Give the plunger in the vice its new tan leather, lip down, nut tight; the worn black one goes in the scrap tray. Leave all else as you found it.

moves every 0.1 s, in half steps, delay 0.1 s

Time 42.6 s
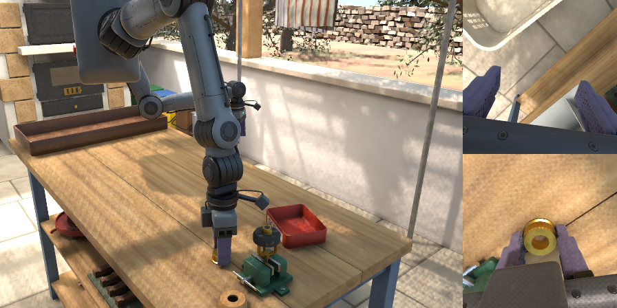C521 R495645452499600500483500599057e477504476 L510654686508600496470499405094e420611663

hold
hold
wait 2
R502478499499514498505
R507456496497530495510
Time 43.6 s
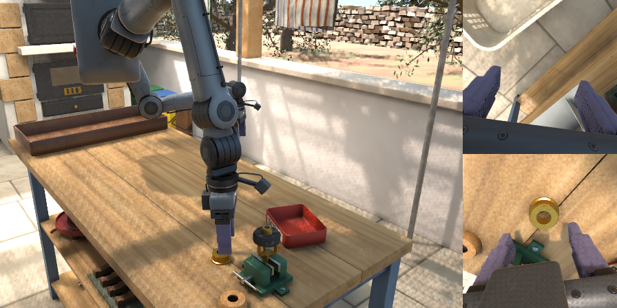C521 R500631448511599487520510598070e472491479 L510654686508600496470499405094e420611663

R551436462473560451500e474466505
R550436463475556447504
R548444464481548448500
R543460467486540452500
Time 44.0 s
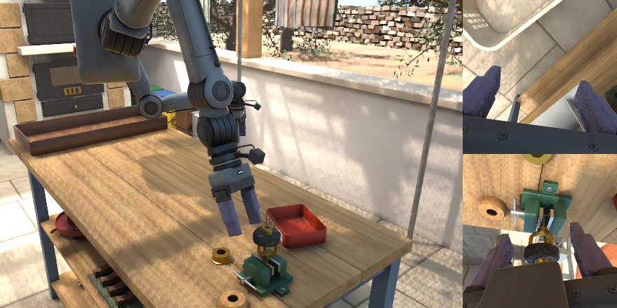C521 R511617440534585459563511577074e466485479 L510654686508600496470499405094e420611663

R535488470491526468500
R529512474495512482500
R519524478497504492500
R514526484499502498460
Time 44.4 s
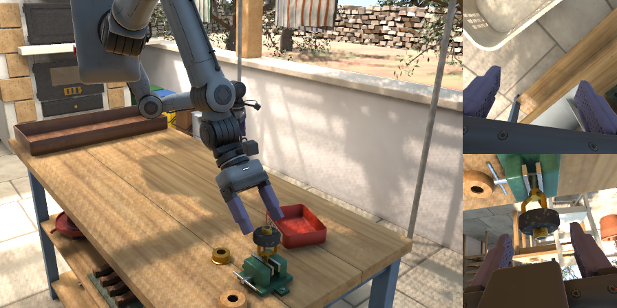C521 R518616434544573448577500564074e465491474 L510654686508600496470499405094e420611663

R507516493500500500460
R502506499500500500460
hold
hold
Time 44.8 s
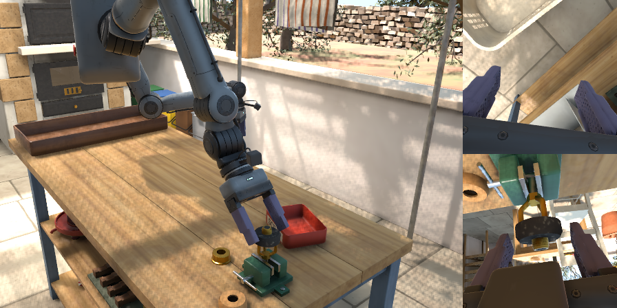C521 R520619432543573448577500564066e466494473 L510654686508600496470499405094e420611663

R500500500500500500460
R500500500500500500490
R500500500500500500490
R500500500500500500490
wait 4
R500484500
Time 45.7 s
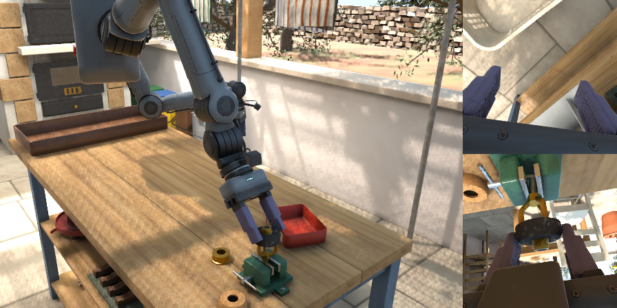C521 R519619432543573447577500564055e466494473 L510654686508600496470499405094e420611663

R500466500
R504452507501496502500e499456527
R509448518501494502500
R524462544502486503500
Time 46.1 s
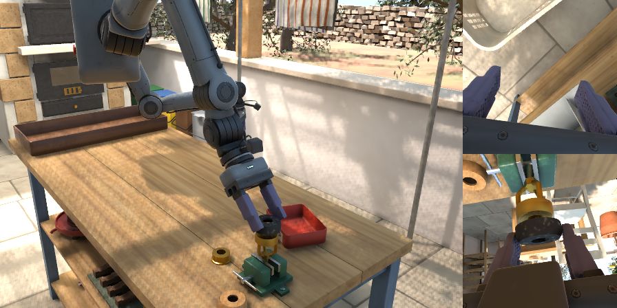C521 R520609434544574449575500566055e465485478 L510654686508600496470499405094e420611663

R536486570503476505500
R544508590503468505500
R550526599505460504500
R552540598504454502500e523532492
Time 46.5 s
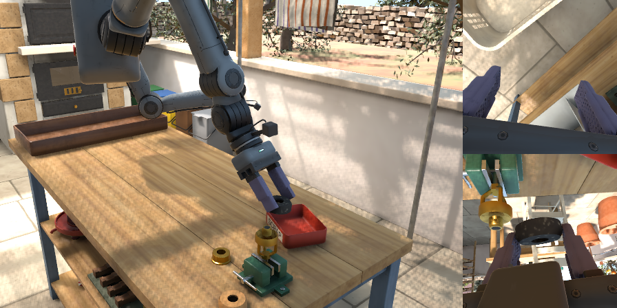C521 R528609450551576460561501579055e465483480 L510654686508600496470499405094e420611663

R549550594503450501500
R549554594502448496500
R547554591500450493500
R541548578499456491500
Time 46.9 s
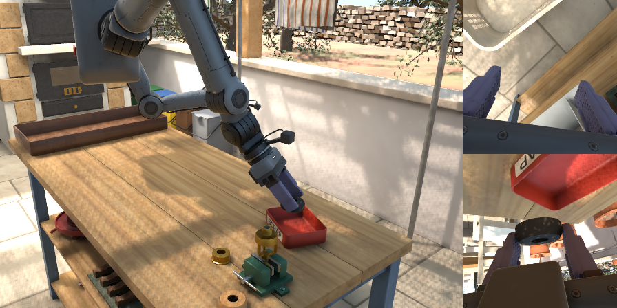C521 R541621473563576484524500597055e471496475 L510654686508600496470499405094e420611663

R532538560499464491500
R519520533499480496500
R507506510
hold
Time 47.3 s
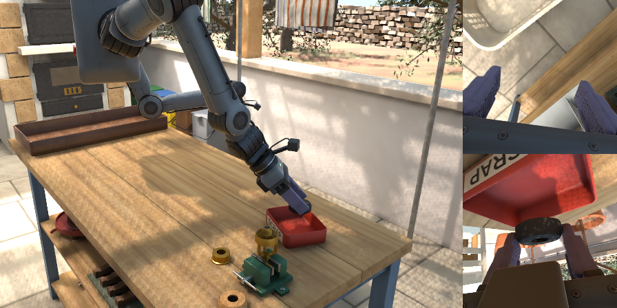C521 R545626481568573495507500600055e471504472 L510654686508600496470499405094e420611663

hold
hold
hold
R499522498e504520495
R497544499500498500500
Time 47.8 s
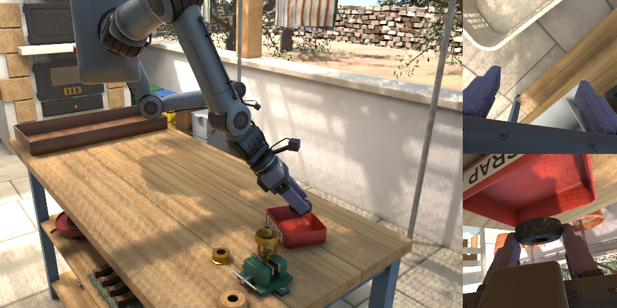C521 R546627481568573495507500600055e471504472 L510654686508600496470499405094e420611663

R496558501
R497558499
R497548499
R497532499500500500510
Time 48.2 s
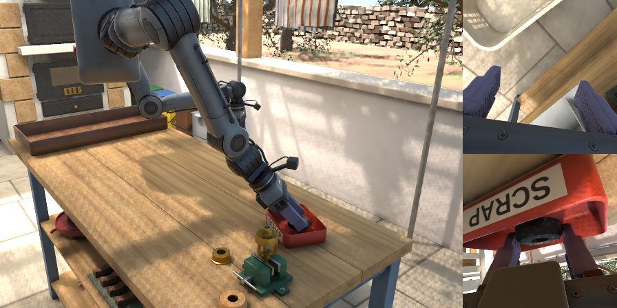C521 R545640481568574496507500600055e469520466 L510654686508600496470499405094e420611663

R500516500500500500507
hold
hold
hold
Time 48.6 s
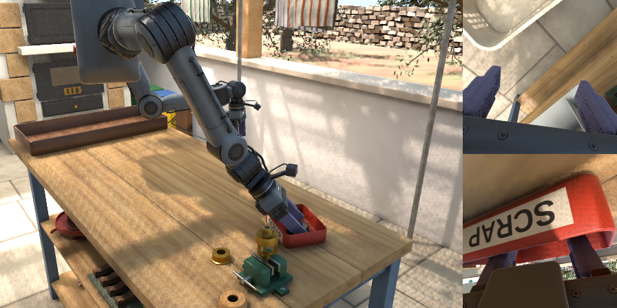C521 R545642481568574495507500600062e467523465 L510654686508600496470499405094e420611663

hold
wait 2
R500472500
R499444498500498500500
R491426487500496500500
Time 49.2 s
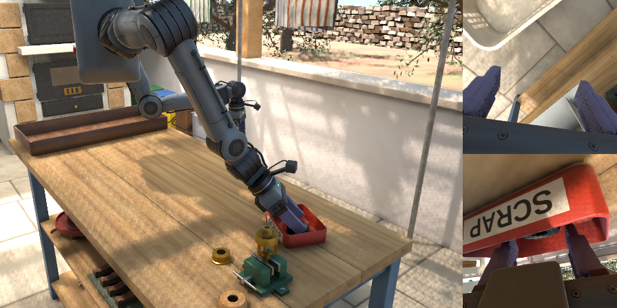C521 R545636481568573496506500600062e470515468 L510654686508600496470499405094e420611663

R476424470499494503503
R456430450499488503500e505408540
R440438434499484503504
R433442427499482503500
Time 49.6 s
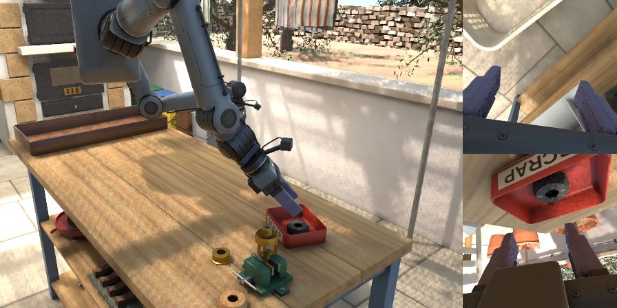C521 R536620471567575501498500600066e471495476 L510654686508600496470499405094e420611663

R431446423501480504500
R430446422501480504500
R430448422499480503504
R435466423500480500500e484504486
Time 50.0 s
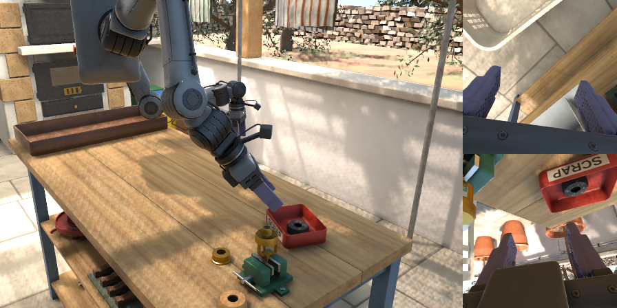C521 R520608454564577510484500599070e467487478 L510654686508600496470499405094e420611663

R443488423500482500500
R452520422501486502500
R462548422501488502500
R465564425500490500500
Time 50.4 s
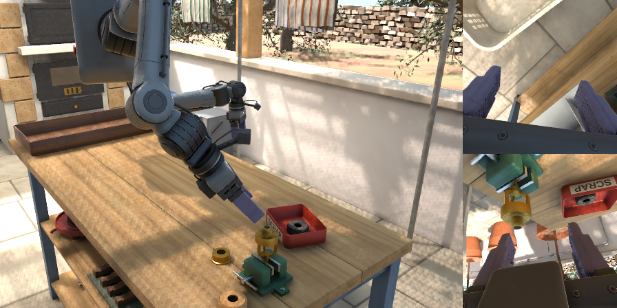C521 R509611437561577518473500596070e463498470 L510654686508600496470499405094e420611663

R467566424499492498503
R470568424500492500500
R471568426500492500500
R480566439499494498500
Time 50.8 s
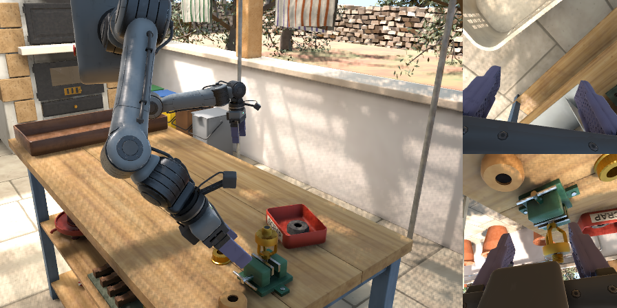C521 R502626420560577522466499594073e456522460 L510654686508600496470499405094e420611663

R489564457499496498500
R500554478
R506542494
R508522497
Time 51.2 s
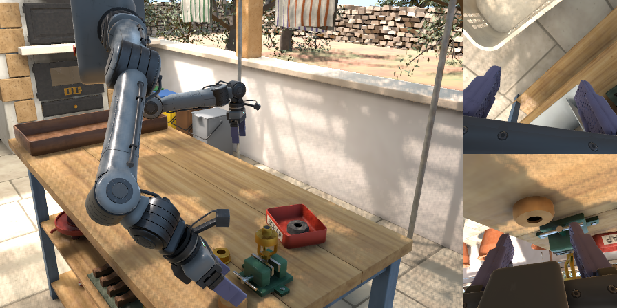C521 R501637415560577524464500593073e451542459 L510654686508600496470499405094e420611663

hold
hold
hold
R503510501
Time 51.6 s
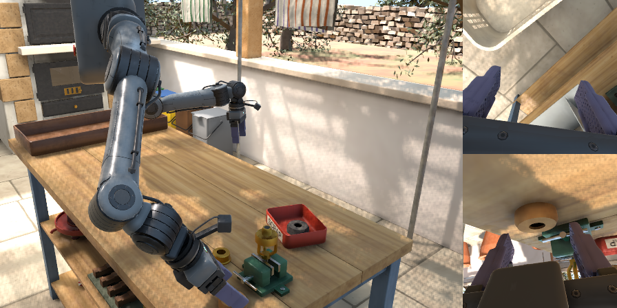C521 R502638415560577523464500593073e451543459 L510654686508600496470499405094e420611663

R507518500
R508522502
R507520500
R504512499
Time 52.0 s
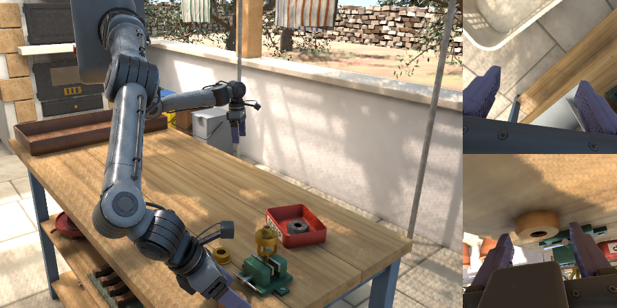C521 R504643415560577523464500593073e450548460 L510654686508600496470499405094e420611663

R500504500
R500500500
R500500500500500500460
R500500500500500500460
R500500500500500500460
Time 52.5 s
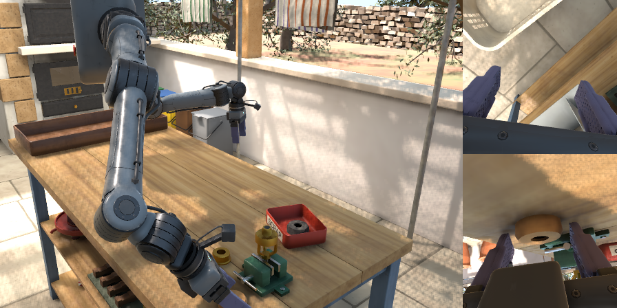C521 R504643415560577523464500593073e450549460 L510654686508600496470499405094e420611663

hold
R500500500500500500460
R500500500500500500490
R500500500500500500490
R500500500500500500490
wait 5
R500480500500504500500
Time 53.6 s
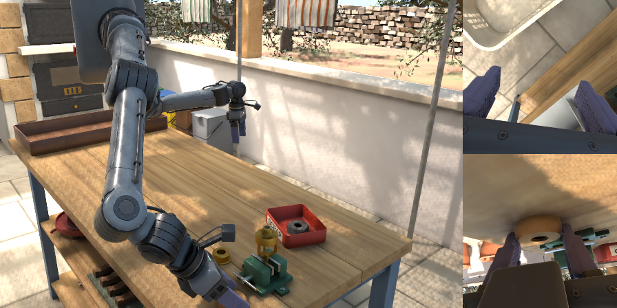C521 R504643415560577523464500593054e450549460 L510654686508600496470499405094e420611663

R502458499500510500500
R505436497499518503500
R506424501499524503500
R511414510499534503500
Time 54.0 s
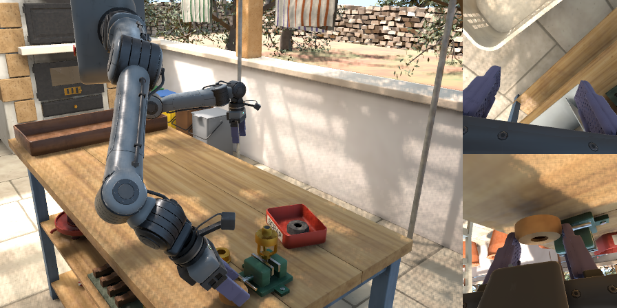C521 R504633415562577516474500597054e454526459 L510654686508600496470499405094e420611663

R516412518501544502500
R521412522501552502500
R524422525501556502500
R528446532501562502500
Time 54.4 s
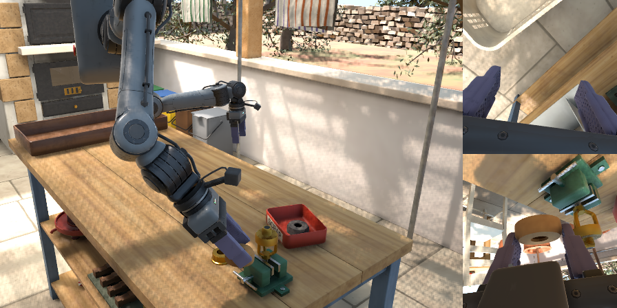C521 R508613418563578494509500600054e457496468 L510655686508600496470499405094e420611663

R533470536500566500500
R536492541500568500500e519450540
R536504544500568500500e525472531
R533508540500558500500
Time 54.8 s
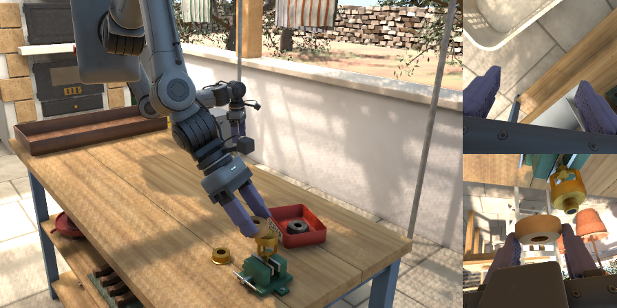C521 R515608426552578465556500583054e461484477 L510654686508600496470499405094e420611663

R528508532497546499500
R514506517497526499500
hold
hold
